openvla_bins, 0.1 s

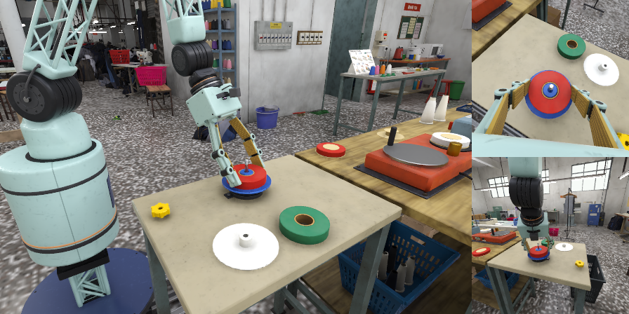R 29 38 752, 43 90 6, -58 33 -75, 110. Camera 402, 0 -92 -40

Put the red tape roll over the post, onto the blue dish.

128 127 128 128 130 129 193
